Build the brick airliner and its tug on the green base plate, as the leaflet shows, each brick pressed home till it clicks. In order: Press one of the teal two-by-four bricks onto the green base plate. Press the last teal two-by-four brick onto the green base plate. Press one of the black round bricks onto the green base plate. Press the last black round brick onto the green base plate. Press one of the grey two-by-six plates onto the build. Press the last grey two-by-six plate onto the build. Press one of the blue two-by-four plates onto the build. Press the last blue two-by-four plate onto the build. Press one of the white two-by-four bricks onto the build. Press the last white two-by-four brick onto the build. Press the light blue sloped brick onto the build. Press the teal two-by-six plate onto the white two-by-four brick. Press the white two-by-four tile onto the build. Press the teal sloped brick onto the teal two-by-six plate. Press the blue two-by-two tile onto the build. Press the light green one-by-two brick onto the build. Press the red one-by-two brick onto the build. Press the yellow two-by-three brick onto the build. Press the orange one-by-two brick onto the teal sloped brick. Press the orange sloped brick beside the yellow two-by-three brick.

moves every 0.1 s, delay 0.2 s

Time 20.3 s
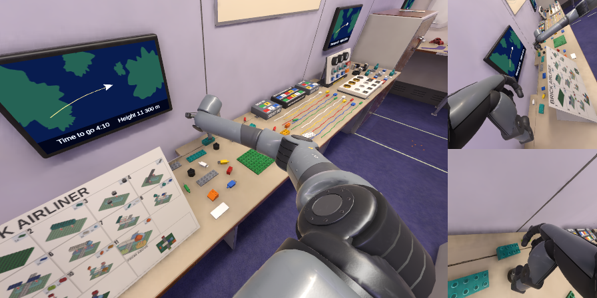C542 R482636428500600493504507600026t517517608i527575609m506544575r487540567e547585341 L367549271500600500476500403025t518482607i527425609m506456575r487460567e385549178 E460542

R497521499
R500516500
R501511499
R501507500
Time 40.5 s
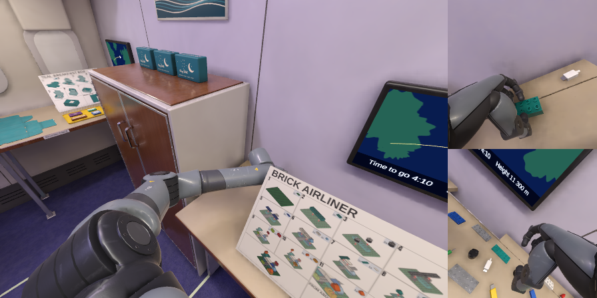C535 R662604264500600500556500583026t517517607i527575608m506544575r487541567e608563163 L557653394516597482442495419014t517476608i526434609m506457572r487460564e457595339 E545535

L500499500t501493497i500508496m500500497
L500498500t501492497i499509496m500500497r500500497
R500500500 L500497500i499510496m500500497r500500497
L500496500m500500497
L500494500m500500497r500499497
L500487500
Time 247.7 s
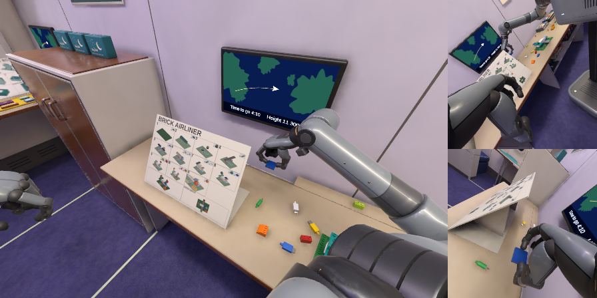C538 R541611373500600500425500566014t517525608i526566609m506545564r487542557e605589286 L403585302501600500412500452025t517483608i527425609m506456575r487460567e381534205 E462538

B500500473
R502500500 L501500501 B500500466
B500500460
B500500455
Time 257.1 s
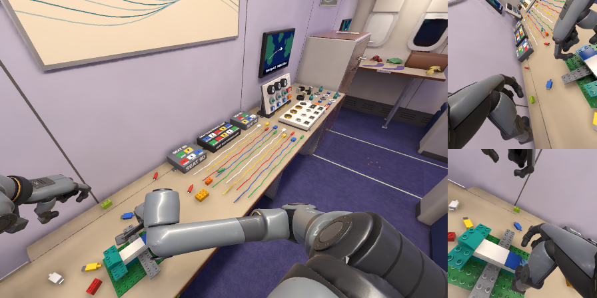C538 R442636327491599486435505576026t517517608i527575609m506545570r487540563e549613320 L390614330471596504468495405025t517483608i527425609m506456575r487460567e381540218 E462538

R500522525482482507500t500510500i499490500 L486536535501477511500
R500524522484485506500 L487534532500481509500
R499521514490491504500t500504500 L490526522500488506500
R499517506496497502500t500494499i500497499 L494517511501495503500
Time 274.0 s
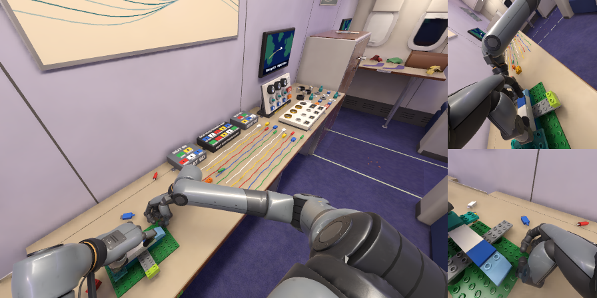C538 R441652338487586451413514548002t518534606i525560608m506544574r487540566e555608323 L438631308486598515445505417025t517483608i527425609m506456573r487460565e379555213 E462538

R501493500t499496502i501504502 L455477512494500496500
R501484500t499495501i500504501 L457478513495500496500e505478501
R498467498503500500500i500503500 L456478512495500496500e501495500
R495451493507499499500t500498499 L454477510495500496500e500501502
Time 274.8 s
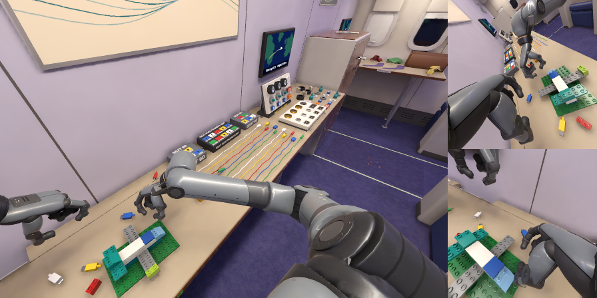C538 R439632335489591460413511548014t517525608i526568609m506544575r487540567e553604327 L398610315497600503445501416025t517483608i527425609m506456575r487460567e381535210 E462538

R464495447516499499500 L488494502
R464501446516499499500 L496498501
R468512451515499499500
R473525460512500499500
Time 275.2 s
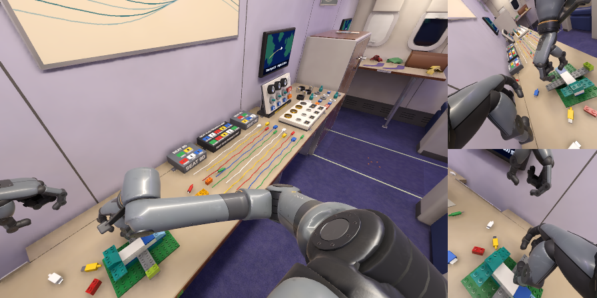C538 R425625315492598482412502548013t517526608i526567609m506544575r487540567e536605328 L387605317500600500445500416025t517483608i527425609m506456575r487460567e381536213 E462538

R482529474508500499500
R493525489504500500500e494503493
R499516499
R501507501
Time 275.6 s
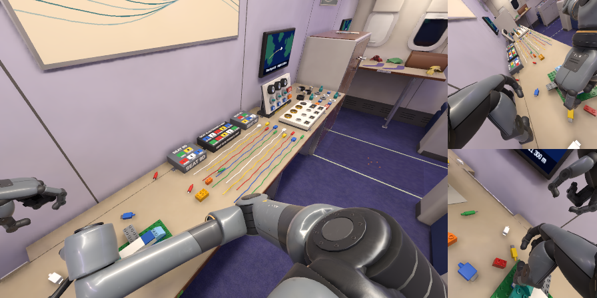C538 R413633298494600501412495547013t517526608i526567609m506544575r487540567e519608322 L387605318500600500445500416025t517483608i527425609m506456575r487460567e381536213 E462538

R501502500
L500500500
hold
R498508496500498500500 L500499500
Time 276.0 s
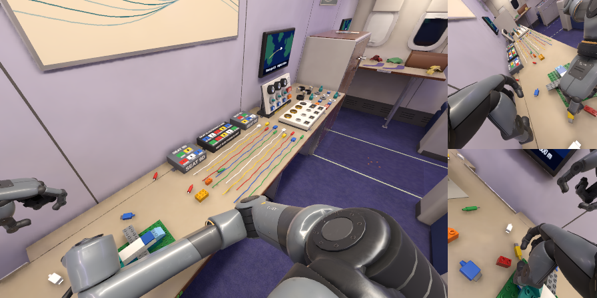C538 R413638298494600502412494547013t517526608i526567609m506544575r487540567e520609321 L387605317500600500445500416025t517483608i527425609m506456575r487460567e381536213 E462538

R496520491500497500500
R497526491500497500500
R498524495
R500518499t500504500i500495500
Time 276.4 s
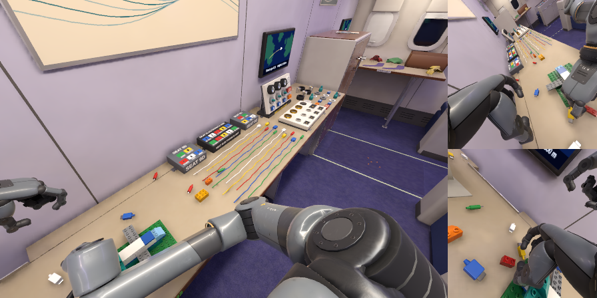C538 R412642296494600501411494545013t517526608i526567609m506544575r487540567e519610320 L387605317500600500445500416025t517483608i527425609m506456575r487460567e381536213 E462538

R501512501
R501507501i500495500
Rt500503500i500495500
Ri500495500
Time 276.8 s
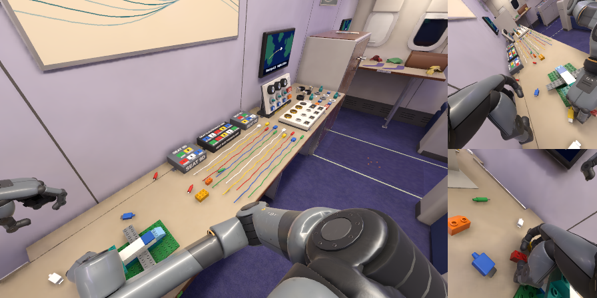C538 R411650295494600501410494544009t517528608i525563609m506544575r487540567e521612318 L387605317500600500445500416025t517483608i527425609m506456575r487460567e381536213 E462538

Rt500502500i500495500
Rt500498499i500499499
Rt501506496i500494496m500500499r500500498
Rt502513493i499488492m500500497r500500497
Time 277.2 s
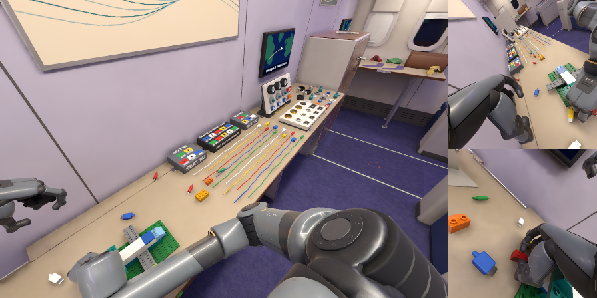C538 R411651295494600501410494544004t517530608i525559609m506544575r487540567e521612318 L387605318500600500445500416025t517483608i527425609m506456575r487460567e381536213 E462538

Rt502517492i499486491
Ri499486491m500500497r500500497
Rt503517492i499484490m500500497r500500497
Rm500500497
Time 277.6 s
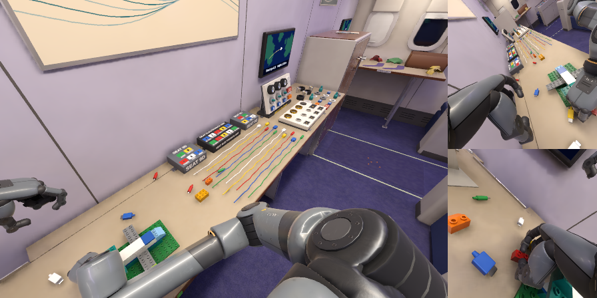C538 R411651295494600501410494544003t517531607i525558608m506544572r487541564e521612318 L387605317500600500445500416025t517483608i527425609m506456575r487460567e381536213 E462538

Ri499483490m500500497r500500497
R500499500m500500497
R500498500
R500498500t504518491m500500497r500501497
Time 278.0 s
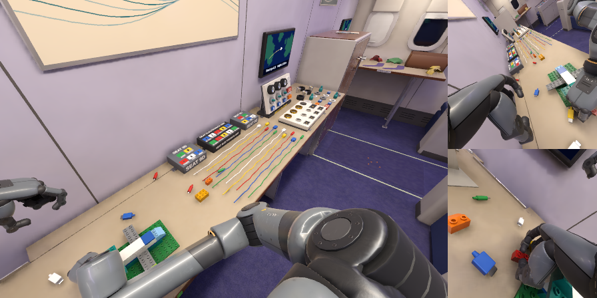C538 R411651295494600501410494544003t517531607i525557609m506544569r487541561e521612318 L387605317500600500445500416025t517483608i527425609m506456575r487460567e381536213 E462538

R500497500
R500496500
R500491500m500501498r500501499
R500484500e496495505
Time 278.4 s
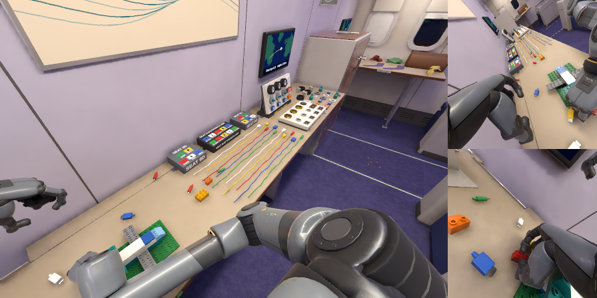C538 R411650295494600501410494544003t517531607i525557609m506544565r487541558e521612318 L387605317500600500445500416025t517483608i527425609m506456575r487460567e381536213 E462538

R500471501500503500500e492492507
R501457504500506499500
R503453514500510499500
R507459528499513499500
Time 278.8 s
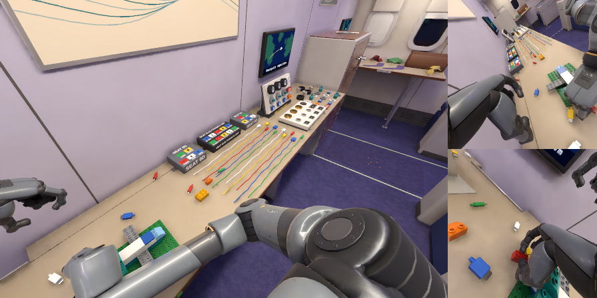C538 R411643295494600501411494546003t517531607i525557609m506545564r486542557e519610320 L387605317500600500445500416025t517483608i527425609m506456575r487460567e381536213 E462538

R511471541499515500500
R514485551499517500500 Lt500499500i500501500
R514497555499517499500 L505503499499497499500t500493500i499506500
R514506554499516499500e515496508 L511507497498493498500t500488500i499512500
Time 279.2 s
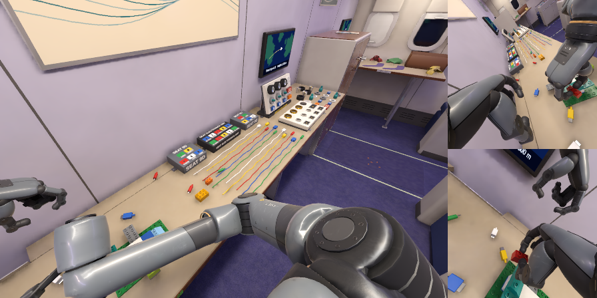C538 R414625306494600501421495561003t517531607i525557609m506545563r486542557e518607323 L387605318500600500445500416025t517483608i527425609m506456575r487460567e381536213 E462538

R512517544499514500500e515499505 L517512494496486496500t500489500i499512500
R509530531500511500500 L522516491495479494500t500492500i499505500
R504532517500507500500 L524517490494474492500i499505500
R501524506 L522515490494472491500t501496500
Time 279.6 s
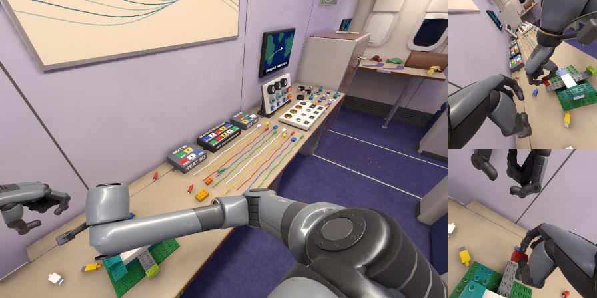C538 R420628328495600500438497578003t517531607i525557609m506545563r486542557e524606325 L391608316504600497455499411011t517473608i526435609m506456575r487460567e381535211 E462538

R500514500 L521515491495471490500t501505499i500505499e503489495
R500505499 L520515491497471489500t501498497i499509496m500500497r500500498
L520515491498471489500t500499500i500500499m500501500r500500501
L520515491499471489500t500497499i500501499m500500499r500500499
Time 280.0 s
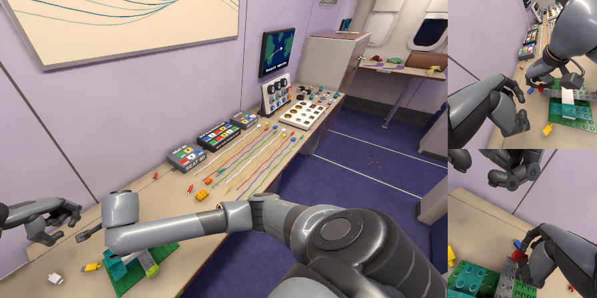C538 R421638333496600500443497582003t517531607i525557609m506545563r486542557e527609324 L402615312519598493494494400004t518469608i525440609m506456575r487460567e382531209 E462538

L520516490500471489500t500494498i500503498m500500498r500500498
L521516489501470489500t499499500i500497501m500500501r500500501
R500500500 L523518489502471489500m500500502r500500501
L525520489504473490500
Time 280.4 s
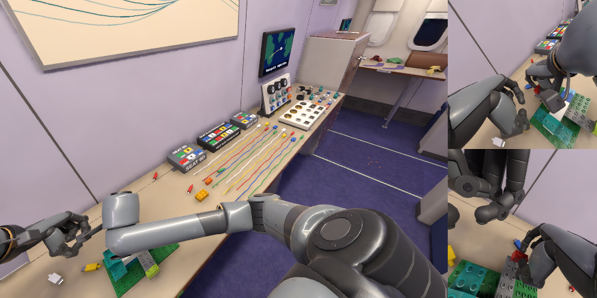C538 R421639333495600500443497582003t517531607i525557609m506545563r486542557e527609324 L411622308536593502534489407001t518467606i525444607m506456573r487460565e381536204 E462538

L522519491504480493500i500498501
L514516495502490496500
L506511498501497498500
L502505500
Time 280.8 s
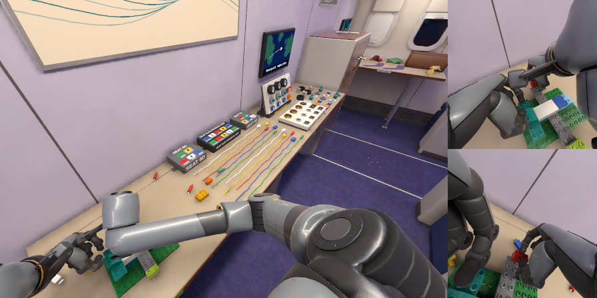C538 R421639333495600500442497582003t517531607i525557609m506545563r486542557e527609324 L422630304544587521565485425002t517467607i525440609m506456575r487460566e379550200 E462538

hold
L500499500
hold
hold
R500505500499502501500 L500506499500499500500
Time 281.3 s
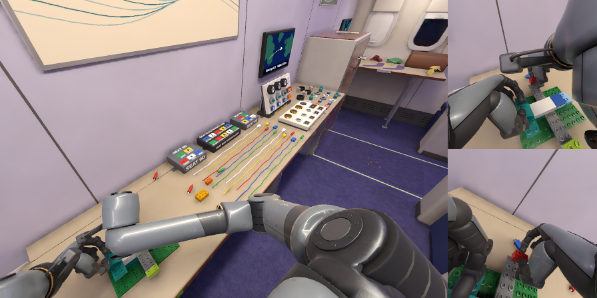C538 R421639333495600500443497582003t517531607i525557609m506545563r486542557e527609324 L424632303545586523567485427002t517467607i525440609m506456575r487460566e379554200 E462538

R498509499498503502500 L500512498500498500500
R498510498 L500512498500498500500
R499508499 L500508499
hold
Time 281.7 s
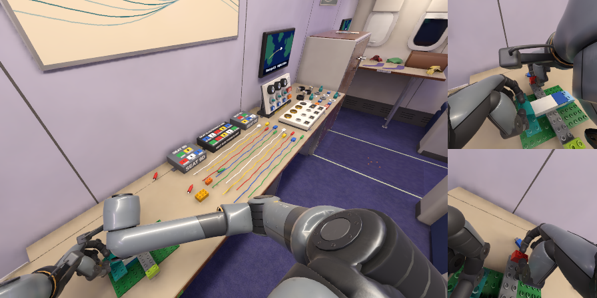C538 R420641333494600498445498583003t517531607i525557609m506545563r486542557e527610323 L423635303544586524568485428002t517467607i525440609m506456575r487460566e379555200 E462538

R500503500 L500506500i500500501
R500503500 Lt500501501
R501503500 Lt500501502
R501503501 L500506499
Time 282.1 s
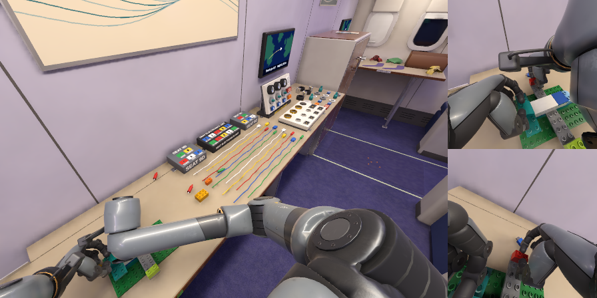C538 R420642333493600499445497583003t517531607i525557609m506545563r486542557e526610322 L423636303544586525568486428002t517467606i525440608m506456575r487460566e378557200 E462538

R501503503 Li500499502
R500503503
R498503502 L500506500t500501502
R498503500
R499503498 Li500499502
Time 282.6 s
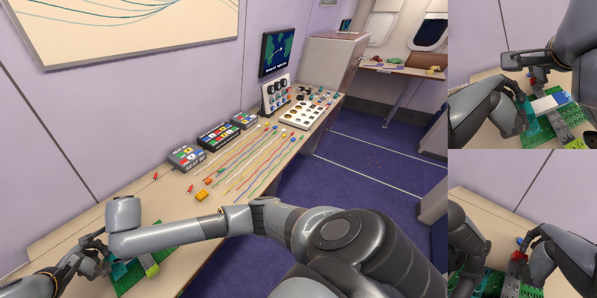C538 R420642333493600499445497583003t517531607i525557609m506545563r486542557e527610322 L423636303544586525568486428002t517467607i525440608m506456575r487460566e378557200 E462538

R502503498 Lt500501503
R504503500t504517492i499483488
R503503503
R500503505
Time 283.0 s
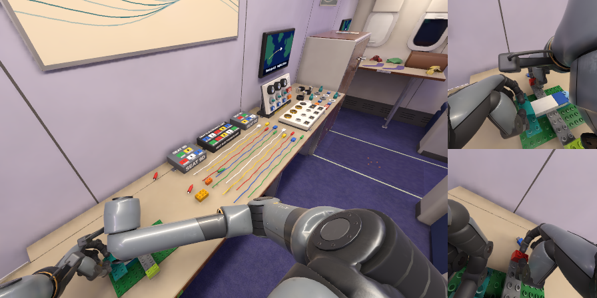C538 R420642332493600499445497583003t517531607i525557609m506545563r486542557e527611322 L423636303544586525568486428002t517468607i525441609m506456575r487460566e378556200 E462538

R499504503
R498505500 Li500498501
R499508500 Lt500502502
R499510500
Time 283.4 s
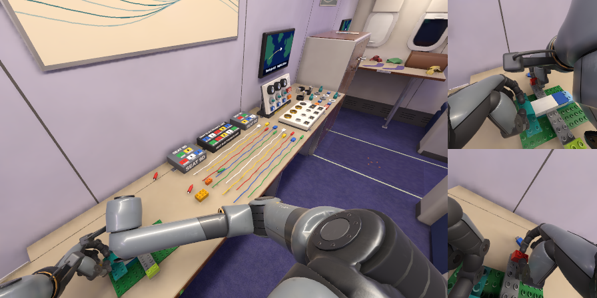C538 R420642333493600499445497583003t517531607i525557609m506545563r486542557e527611322 L423635303544586525568486428002t517467608i525440609m506456575r487460566e378556200 E462538

R500510500499500499500
R499510499
Lt500503502
hold
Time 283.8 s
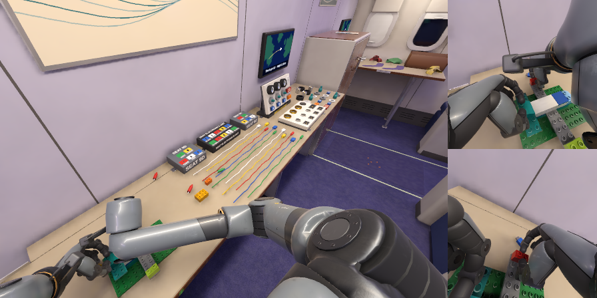C538 R420643333493600499445497583003t517531607i525557608m506545563r486542557e527611322 L423635303544587525568486428002t517467607i525440609m506456575r487460566e378557201 E462538

R500508500
R500506500
R500505501
R500503500 Lt500503503
hold
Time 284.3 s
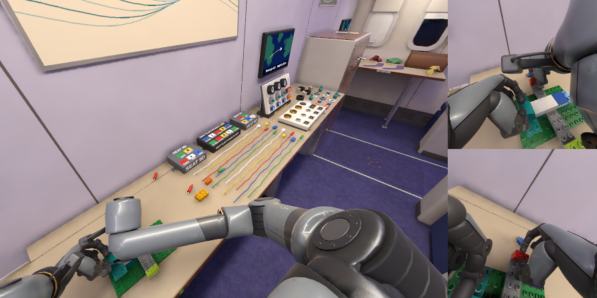C538 R420643333493600499445497583003t517531607i525557608m506545563r486542557e527611322 L423635303544586525568486428002t517467607i525440609m506456575r487460566e378556200 E462538

Li500498502
R500503501 Lt500503503
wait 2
R500500501e500497503 L501507500i500497502
R500498501 Lt499504503
R499497501498499500500
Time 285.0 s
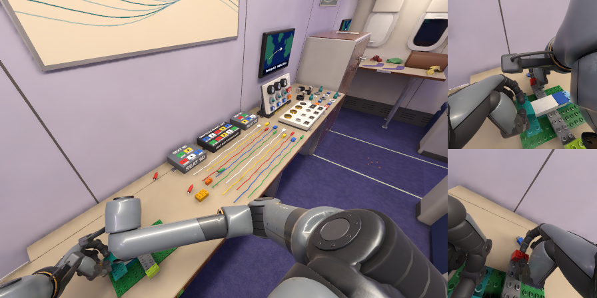C538 R420643333493600499445498583003t517531607i525557608m506545563r486542557e527611322 L423635303544586525568486428002t518467608i525440609m506456575r487460566e378556200 E462538

R499497501497498499500
hold
hold
hold
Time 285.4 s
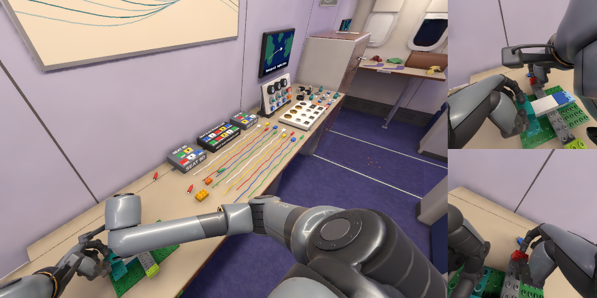C538 R420642333494600496444500583003t517531607i525557609m506545563r486542557e527610323 L423635303544586525568486428002t517467608i525440609m506456575r487460566e378556200 E462538

hold
hold
R499502501 Li500496502
hold
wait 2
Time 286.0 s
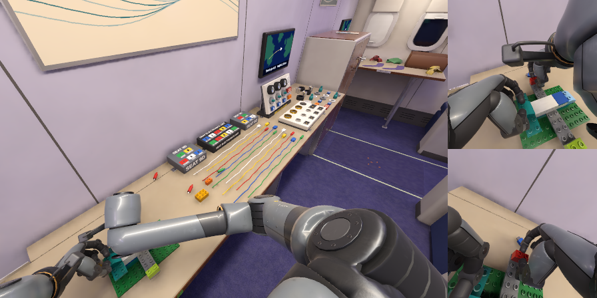C538 R420642333495600496443500582003t517531607i525557609m506545563r486542557e527610323 L423635303544586525568486428002t517467608i525440609m506456575r487460566e378556200 E462538

R500504501501501501500
R500506501501501502500
R501505501
hold
R500504502500500500500 Lt499505503
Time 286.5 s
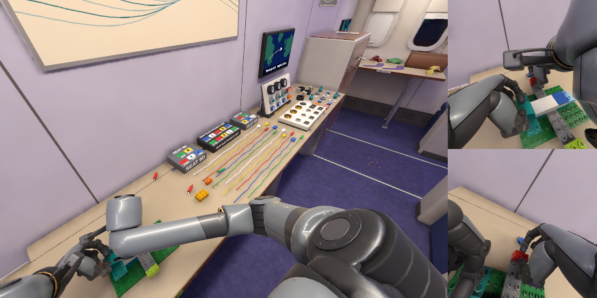C538 R420643333493600497444498583003t517531607i525557609m506545563r486542557e527610323 L423636303544586525568486428002t517467608i525440609m506456575r487460566e378556200 E462538

R499504503
R498504503
R498504501
R499503498
R500502498 Li500496502
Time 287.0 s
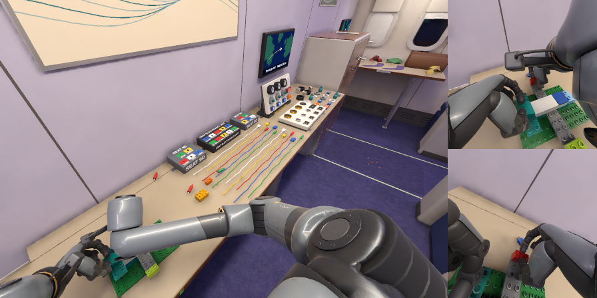C538 R420643333492600497444498583003t517531607i525557609m506545563r486542557e527610323 L423636303544586525568486428002t517467607i525440609m506456575r487460566e378557200 E462538

R502502499
R503502501
R501503502 Lt498505502
R498503503
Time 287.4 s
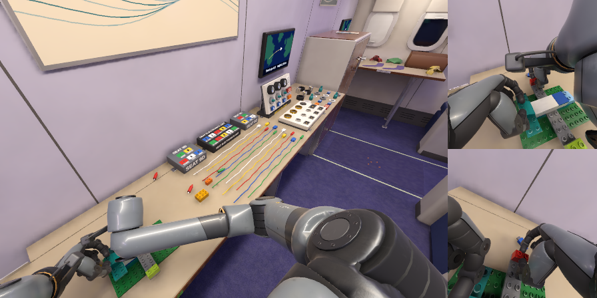C538 R420643333492600497444498583003t517532607i525557609m506545563r486542557e528611322 L423636303544586525568486428003t518468608i525440609m506456575r487460566e378556200 E462538

R497502501 Lt498504502
R497502499 Lt500501500i500498501
R498503499 Lt502495498i500502500m500500499r500500499
R500504500 Lt502492496i500504499m500500497r500500497
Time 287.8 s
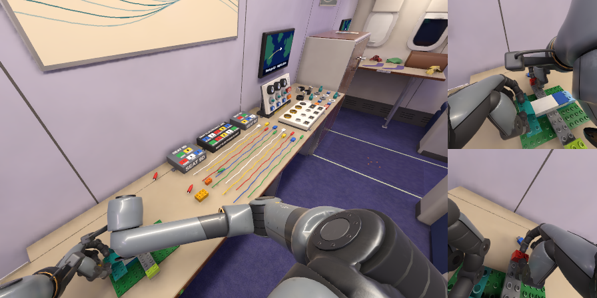C538 R420643333492600497444498583003t517531607i525557609m506545563r486542557e527611322 L423636303544587525568486428007t516472609i525439608m506456575r487460566e378557200 E462538

R500507500 Lt502492496i500505499
R500508500 L500505499t502492496m500500497r500500497
R500508500 Lt502492497i500504500m500500497r500500497
R500508500500500499500 Lm500500497
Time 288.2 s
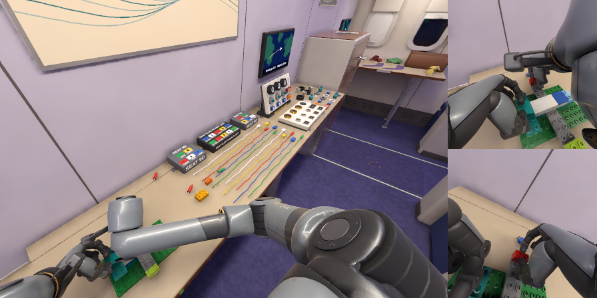C538 R420644333492600497444498583003t517531607i525557609m506545563r486542557e527611322 L423636303544586525568486428003t516469608i525443606m506456572r487460564e378557200 E462538

Rt505517493i499482487 Lt501494498i500500501m500500497r500500497
Lt500496499i500498502m500500497r500500497
Rt504513495i499486491 Lt500497499i500497502
R500506500t501504499i499495498 L497502502t500499500i500496503m500500501r500500501
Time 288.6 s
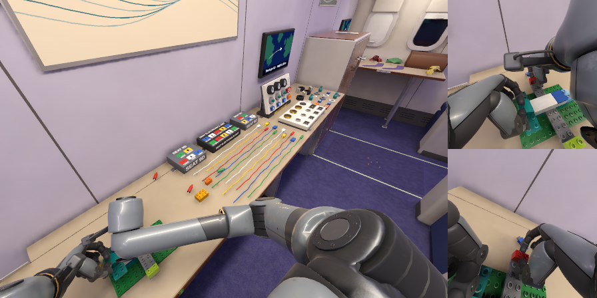C538 R420644333492600498444497583003t517531607i525557609m506545563r486542557e527611322 L424636303544586524568486428000t517467607i525446605m506456569r487460560e378557200 E462538

R500504500t500499500i500501500 L497501501t500502500i500493504m500500505r500500505
R500503500t500498500i500501500 L498501501t500504501i501491504m500500506r500501506
R500501500t500498500i500502500 L499501501i501491503m500500506r500500506
Rt500497500i500503500 Lt500502500i501491503m500500503
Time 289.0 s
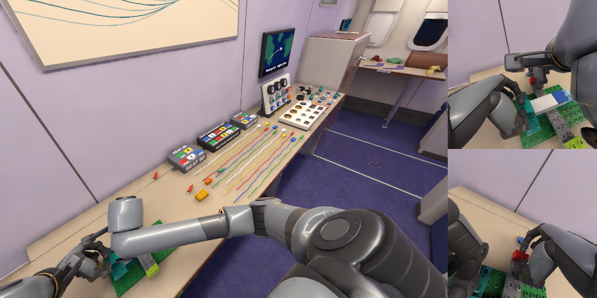C538 R420644333492600498444498583004t517530607i525558608m506545563r486542557e528611322 L423636303544586524568485428002t517468608i525444606m506456571r487460562e378557200 E462538

R500498500t500494500i501508500m500500502r500499502 L499500502i500492503
R500491501i501508500m500499506r500499505e500500501 L498493504e500491504
R504483503t500499500i500505500m500498507r500498506e501495506 L495484507499501501500t500502500i500493502
R518481512t501495500i501506500m500499507r500499506e515492510 L486473511497503504500t500508500i501493500
